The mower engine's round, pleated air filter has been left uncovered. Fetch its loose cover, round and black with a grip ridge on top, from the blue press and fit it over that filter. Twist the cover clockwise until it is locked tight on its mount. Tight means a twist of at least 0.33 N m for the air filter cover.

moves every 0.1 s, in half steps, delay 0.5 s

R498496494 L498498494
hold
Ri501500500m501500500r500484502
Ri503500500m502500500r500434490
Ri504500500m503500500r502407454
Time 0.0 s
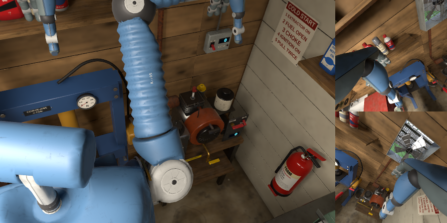C549 R560639478500600500461500592154t526483696i537667699m507668700r478668694e484592412 L419626435500600500539500408154t526517696i537333699m507332700r478332694e343584340

Rm503500500r504421417
Rr504464427
hold
Rr500500489
Rt500501500i501498501m500499500
R492510493500500506500t500509502i501491501m500491500e508496497
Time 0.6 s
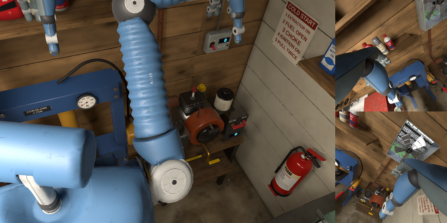C549 R560639478500600500462500592154t526483696i541667699m510668700r479583665e484592412 L419626435500600500539500408154t526517696i537333699m507332700r478332694e343584340

R479530489497500514500t500507502i500492501m500489500e513480479
R463560480496500524500t500507501i500495500m500495500e520466465
R446586475492500535500i500498500m500497500e522476475 L500496494
R434604470493500541500
R428612468491500543500i500499500e521504511
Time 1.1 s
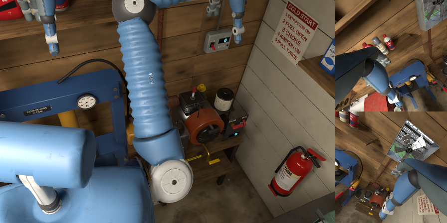C549 R560639478500600500461500592154t526483696i542666699m511667700r481564607e484592412 L419626435500600500539500408154t526517696i537333699m507332700r478332694e343584340

R424614469491498541500e530494502
R422614467491498541500t500497500i500501500e534494504
R420612465490500539500t500502501i500497501m500496500r500500498e533502512
R419612463492500537500t500501499i500499500m500499500r500500499e526516528
R419610463492502535500t500507501i500497500m500497500r500500499
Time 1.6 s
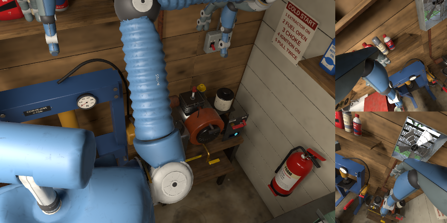C549 R550654474479598495462496592141t526491698i542657700m511658700r481564607e487587406 L419626434500600500539500408154t526517696i537333699m507332700r478332694e343584340

R418610463494502532500t500513502i500495501m500494500r500501496
R416610463494502530500t500499500i500501500m501500500r500500501
R414612463494502528500t500495498i500503499m500504500
R412610464494502528500
R412608464496504526500t500497499
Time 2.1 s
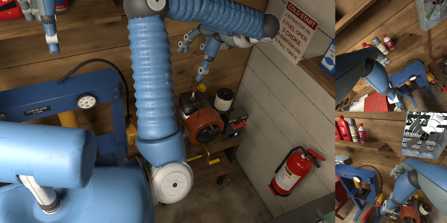C549 R532678468452587489463491592136t527493699i542655700m511655700r481564606e492586406 L419626435500600500539500408154t526517696i537333699m507332700r478332694e343584340

R412608464496506524500i500501500
R409606462497506520500
R407606462497508518500e514564565
R407604462497508516500
R405604462497510514500
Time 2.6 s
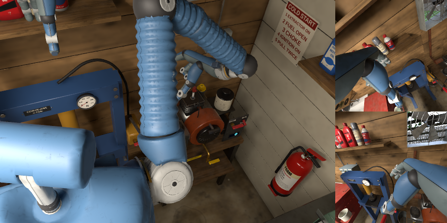C549 R513701461434574487467487593137t526493698i542656700m511657700r481564607e497592414 L419626435500600500539500408154t526517696i537333699m507332700r478332694e343584340

R405604462499510512500
R406604464499512510500
R404604464499512508500e504596564
R404602464498514506500e494602563
R402602464500516504500e488610561
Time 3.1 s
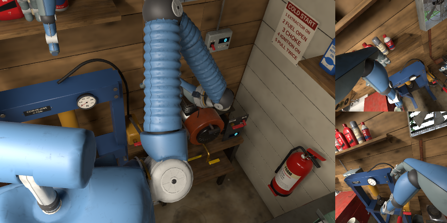C549 R493723454423562489473484595138t526493698i542657700m511657700r481564607e502602426 L419626435500600500539500408154t526517696i537333699m507332700r478332694e343584340

R402602464500518502500e482614557
R400602466500518500500e475618550
R400602468498520498500e465620542
R400602470498522494500
R400604472497524492500
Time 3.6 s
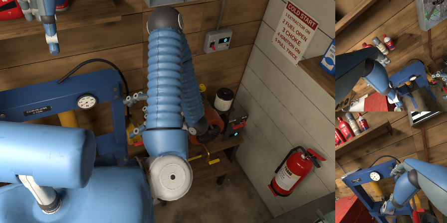C549 R472745448417555494483483597138t526493698i542657700m511657700r481564607e505620439 L419626435500600500539500408154t526517696i537333699m507332700r478332694e343584340

R398604476497526490500
R399606480495528488500e435612512
R401606486493528486500e428606501
R403608492491530485500
R406610498489532483500
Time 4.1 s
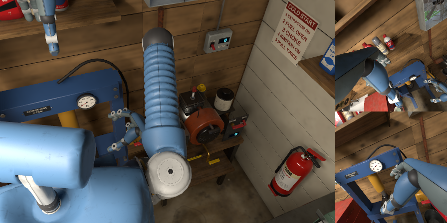C549 R451766443417555506497484599138t526493698i542657700m511657700r481564607e500645450 L419626435500600500539500408154t526517696i537333699m507332700r478332694e344584340

R410612508487536479500e421572481
R417614517485538479500e418560477
R426614529483540477500e432552478
R436614540481540479500
R451606549479538481500
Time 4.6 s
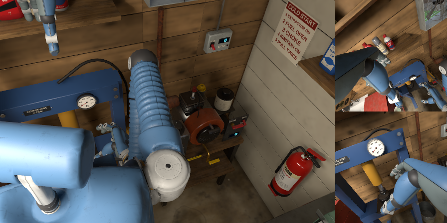C549 R431789442424562521517487598138t526493698i542657700m511657700r481564607e488670452 L418626435500600500539500408154t526517696i537333699m507332700r478332694e344584340

R467596556479534483500
R481578551481528487500
R491558545485522491500
R498538528490514495500
R501522520496508496500
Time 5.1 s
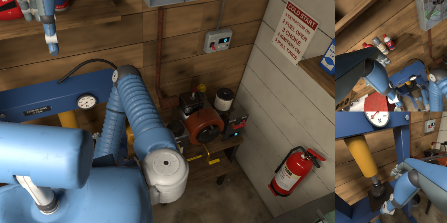C549 R416814448441574533543494590138t526493698i542657700m511657700r481564607e473686448 L418626434500600500539500408154t526517696i537333699m507332700r478332694e344584341

hold
R500502502500500498500
hold
hold
hold
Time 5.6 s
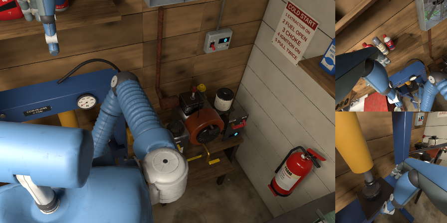C549 R413829458453581534559500581138t526493698i542657700m511657700r481564607e471693447 L418626435500600500539500408154t526517696i537333699m507332700r478332694e344584340

hold
R500496496
R500494496
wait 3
R496498498
R484506507
